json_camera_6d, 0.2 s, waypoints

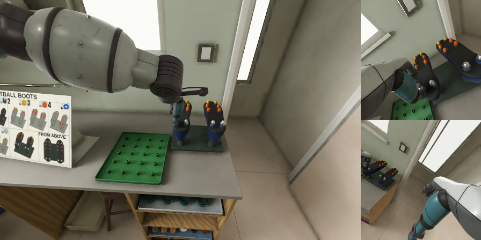R 449 -82 190, 0 81 59, 5 -59 81, 119, tips 21 -14 152, 30 130 154, 6 130 155. L -18 1 581, -2 80 60, 1 60 -80, 1, tips 20 -41 153, 24 -72 155, 9 -54 83. Base. Head 3 36. Camera 515, 0 -81 -59
{"right": {"position": [0.449, -0.082, 0.190], "rotation": [-0.999, -0.030, 0.042, 0.052, -0.589, 0.807], "gripper": 0.119, "thumb": [0.021, -0.014, 0.152], "index": [0.030, 0.130, 0.154], "middle": [0.006, 0.130, 0.155]}, "left": {"position": [-0.018, 0.001, 0.581], "rotation": [1.000, 0.009, 0.021, 0.011, 0.600, -0.800], "gripper": 0.001, "thumb": [0.020, -0.041, 0.153], "index": [0.024, -0.072, 0.155], "middle": [0.009, -0.054, 0.083]}, "base": [0.000, 0.000, 0.000], "head": [0.053, 0.628]}

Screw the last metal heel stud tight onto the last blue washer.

{"right": {"position": [0.449, -0.082, 0.191], "rotation": [-0.999, -0.029, 0.044, 0.052, -0.588, 0.807], "gripper": 0.119, "thumb": [0.021, -0.014, 0.152], "index": [0.030, 0.130, 0.154], "middle": [0.006, 0.130, 0.155]}, "left": {"position": [-0.017, 0.000, 0.583], "rotation": [0.922, 0.230, -0.313, -0.388, 0.557, -0.734], "gripper": 0.000, "thumb": [0.024, -0.063, 0.146], "index": [0.027, -0.053, 0.147], "middle": [0.009, -0.055, 0.080]}, "base": [0.000, 0.000, 0.000], "head": [0.053, 0.628]}
